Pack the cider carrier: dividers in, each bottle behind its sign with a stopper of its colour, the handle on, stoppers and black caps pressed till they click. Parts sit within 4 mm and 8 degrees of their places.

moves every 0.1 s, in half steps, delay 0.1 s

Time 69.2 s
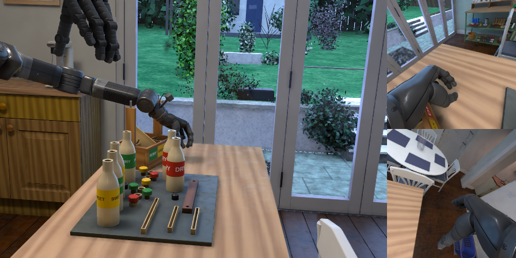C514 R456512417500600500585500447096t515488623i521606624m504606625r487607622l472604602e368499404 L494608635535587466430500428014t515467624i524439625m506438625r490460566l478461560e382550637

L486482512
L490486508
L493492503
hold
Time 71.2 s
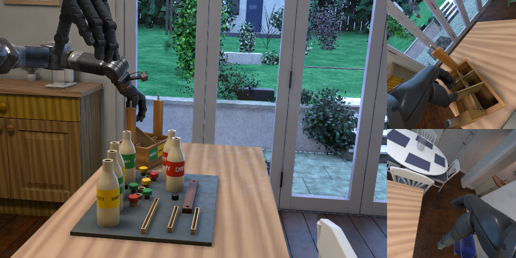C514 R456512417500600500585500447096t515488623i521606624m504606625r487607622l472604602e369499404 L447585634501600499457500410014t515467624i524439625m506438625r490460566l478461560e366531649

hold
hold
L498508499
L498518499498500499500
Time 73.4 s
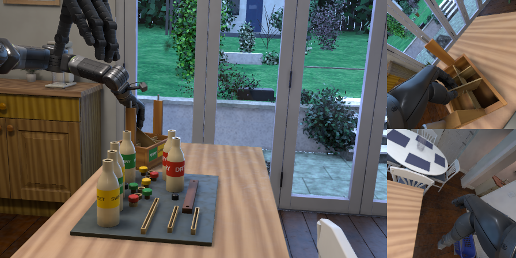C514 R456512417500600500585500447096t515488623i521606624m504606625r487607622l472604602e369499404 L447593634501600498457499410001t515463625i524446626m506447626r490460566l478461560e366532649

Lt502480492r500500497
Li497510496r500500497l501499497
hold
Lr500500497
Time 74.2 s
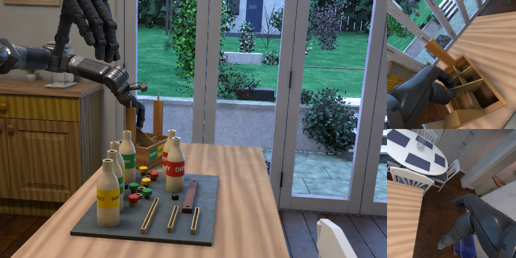C514 R456512417500600500585500447096t515488623i521606624m504606625r487607622l472604602e369499404 L447593634501600498457499410000t515460624i523446625m507446625r490459559l479460553e366532649

hold
L497490498r500499499l500499499
L496482500499500497500
L495480501496500491500
L492486502492500483500r500499499l500499499
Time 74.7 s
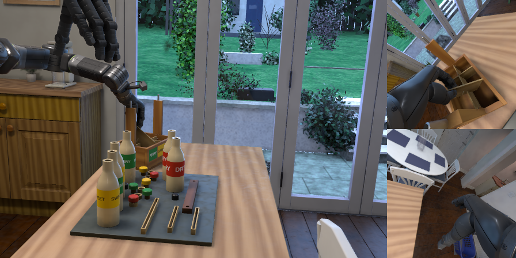C514 R456512417500600500585500447096t515488623i521606624m504606625r487607622l472604602e369499404 L447592634501600498457499410000t515460624i523446625m507446625r490459557l478459552e365531649

L489490503488500474500
L486488503485500467500
L485486505484500465500e446446507
L485488505484500465500
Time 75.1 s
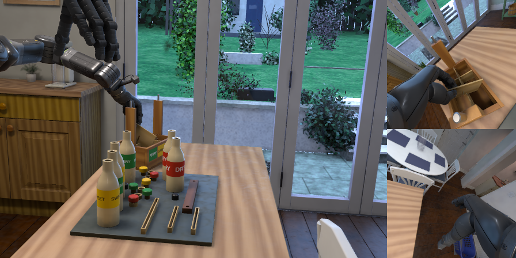C514 R456512417500600500585500447096t515488623i521606624m504606625r487607622l472604602e369499404 L446590635519598490457499410000t515460624i523446625m507446625r490458556l478458551e357522651

L486488503483500466500
L486490503484500469500
L489492503488500474500
L493494500493500481500
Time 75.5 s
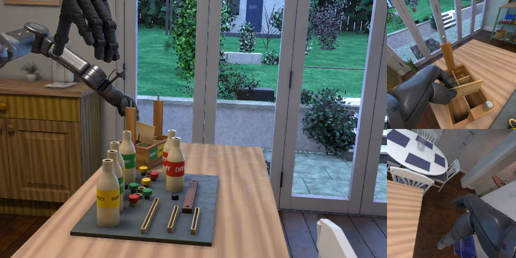C514 R455512417500600500585500447096t515488623i521606624m504606625r487607622l472604602e369499404 L444588636542588479457499410000t515460624i523446625m507446625r490458556l478458551e347513652

L496496500496500491500
hold
hold
hold
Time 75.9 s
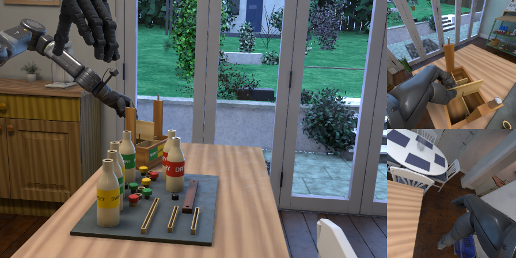C514 R456512417500600500585500447096t515488623i521606624m504606625r487607622l472604602e369499404 L443587636550583476457499410000t515460624i523446625m507446625r490458556l478458551e344511652

hold
hold
L501498498
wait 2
Lm498509494r499499500
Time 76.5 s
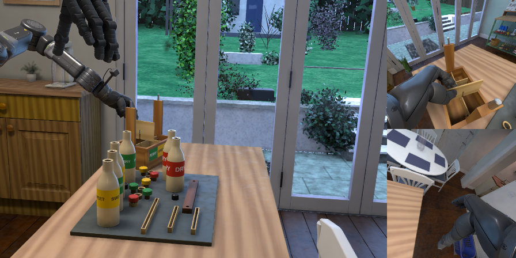C514 R456512417500600500585500447096t515488623i521606624m504606625r487607622l472604602e369499404 L443587636550583476457499410000t515460624i523446625m507446625r490458556l478458551e344511652

hold
hold
L498500496504496498500
L497502493505494496500i498510496m501508496
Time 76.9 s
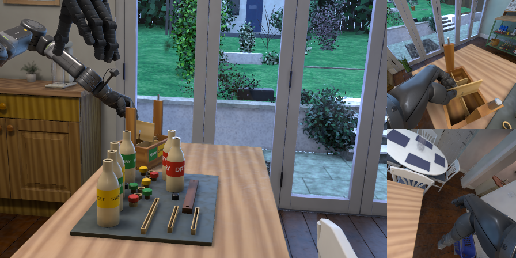C514 R456512417500600500585500447096t515488623i521606624m504606625r487607622l472604602e369499404 L443587636550583476457500410000t515460624i523446625m505447624r490457556l478458551e344511652

L498504492505494496500
L497504493504494498500
L498508496
L498512499
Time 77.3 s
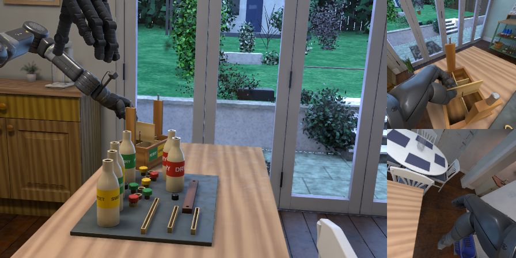C514 R456512417500600500585500447096t515488623i521606624m504606625r487607622l472604602e369499404 L443589635553583481461504408000t515460624i524446625m507446624r490457556l478458551e346513652

L498516499
L499518497
L499528497
L499534497
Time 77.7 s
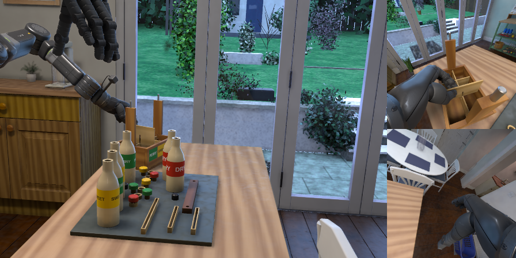C514 R456512417500600500585500447096t515488623i521606624m504606625r487607622l472604602e369499404 L443593635553583481461504408000t515460624i524446625m507446624r490457556l478458551e348515652

L499534497
L498530499
L498524499
L497520498
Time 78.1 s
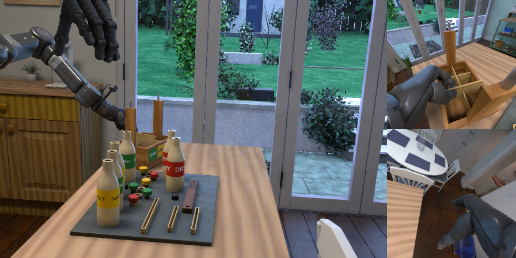C514 R456512417500600500585500447096t515488623i521606624m504606625r487607622l472604602e369499404 L443600635553583481461504408000t515460624i524446625m507446624r490457556l478458551e351518652

L498510499
hold
hold
hold
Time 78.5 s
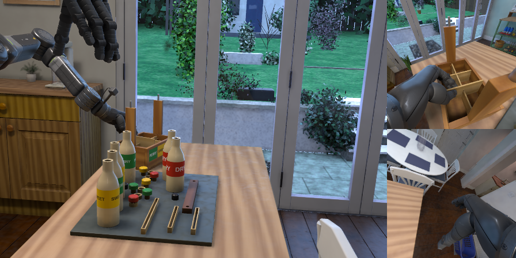C514 R456512417500600500585500447096t515488623i521606624m504606625r487607622l472604602e369499404 L443603635553583481461504408000t515460624i524446625m507446624r490457556l478458551e352520652

L499510497
L499522497499498497500
L499526497t502482493m498509495
L498522499t501486495i499507497m499507497
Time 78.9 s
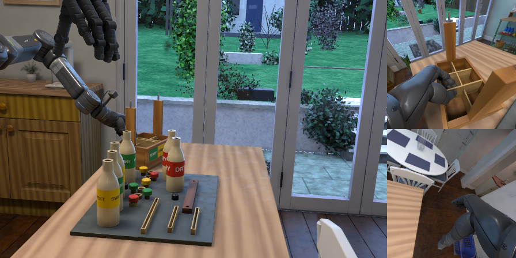C514 R456512417500600500585500447096t515488623i521606624m504606625r487607622l472604602e369499404 L443606635554582481462504408000t515460624i524446625m507446624r490457556l478458551e353521652

Lt500495499i500502499m500502499
L498506496499500502500t500501500i500499500m501499500
Lt500501500i499498500
Lt500502500i499498500m500498500
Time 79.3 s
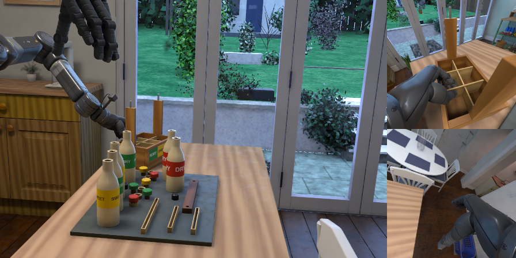C514 R455512417500600500585500447096t515488623i521606624m504606625r487607622l472604602e369499404 L443608636553583482463504407002t515461624i524445625m507445625r489457556l478458551e354522652

Lt500502500i500498500m500498500
Lt500503500i500497500m500497500
Lt500501500i500498500
hold
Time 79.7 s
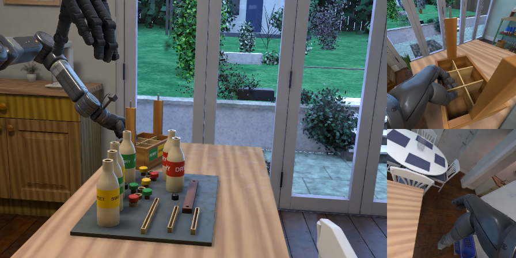C514 R455512417500600500585500447096t515488623i521606624m504606625r487607622l472604602e369499404 L443608636553583482463504407007t515464624i524442625m507442625r489457556l478458551e354522652

hold
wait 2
L503474495t500505500i500494500m500495500r500502503l501501502
L498446492499502502500t500511500i500489500m500489500r500501505l500501503
L471434478505506508500t500513500i500487500m500488500r501503505l501502506
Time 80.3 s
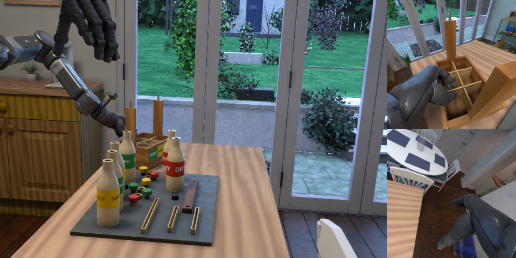C514 R456512417500600500585500447096t515488623i521606624m504606625r487607622l472604602e369499404 L443605635553583481462504407012t515466624i523439625m507439625r490458557l478459552e354522652

L442438460510512515500t500510500r500501506l500500504
L424448447510516518500r500501505l500500502
L422458439512516519500m499498500r500499503l500500502
L440464426512514519500r500500502
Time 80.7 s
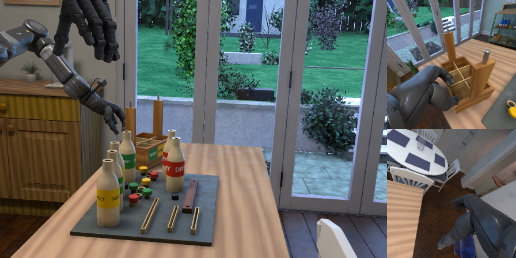C514 R455512417500600500585500447096t515488623i521606624m504606625r487607622l472604602e369499404 L430593626542589483454505411034t515477624i523428625m507429625r490460564l478460556e346512652

L466462414512516519500r500500502
L499462406512516519500l501500501
L523462404512516519500l501500501
L544464405511514521500
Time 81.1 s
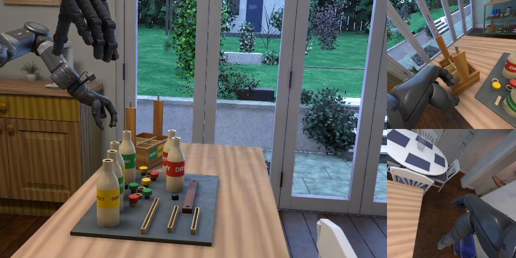C514 R455512417500600500585500447096t515488623i521606624m504606625r487607622l472604602e369499404 L425585608528595488444506417035t515478624i523428625m506428625r490460566l478460558e348513652

L555468409509514520500l500501501
L561470411512516519500e630608448
L562470414512516519500e630582429
L559472414512514519500e622554418
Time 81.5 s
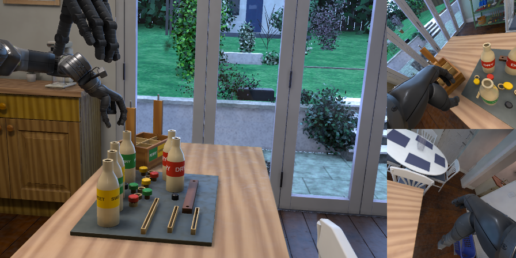C514 R456512417500600500585500447096t515488623i521606624m504606625r487607622l472604602e369499404 L436579590513599493434503425035t515478624i523428625m506428625r490460566l478461559e373537645

L556478419511514516500e605526419
L544488435509510512500e576504436
L528500458505506508500e545496460
L512500479503504502500e521496480
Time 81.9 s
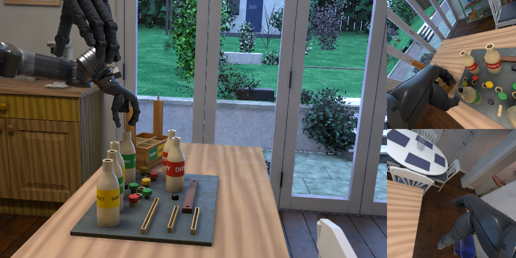C514 R456512416500600500585500447096t515488623i521606624m504606625r487607622l472604602e368499404 L447576575500600500428500431035t515478624i523428625m506428625r490460566l478461559e395544629

hold
hold
hold
hold
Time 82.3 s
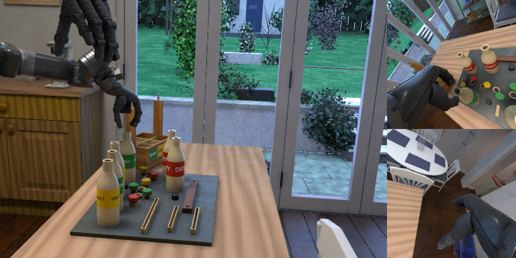C514 R456512417500600500585500447096t515488623i521606624m504606625r487607622l472604602e368499404 L448576573500600501427501432035t515478624i523428625m506428625r490460566l478461559e398543626

hold
L497500501
hold
hold
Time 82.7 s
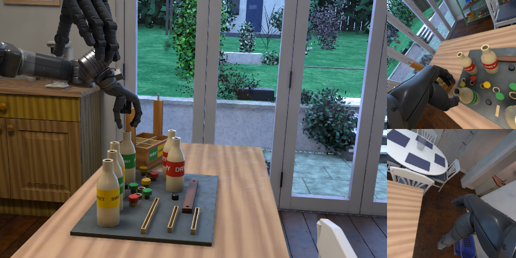C514 R456512416500600500585500447096t515488623i521606624m504606625r487607622l472604602e368499404 L448576573500600501427501432035t515478624i523428625m506428625r490460566l478461559e398543627

hold
L500510500497500501500
L500520500e496496507
L499524502e496494507
L497524501t500498500i500503500m500502500e497496505
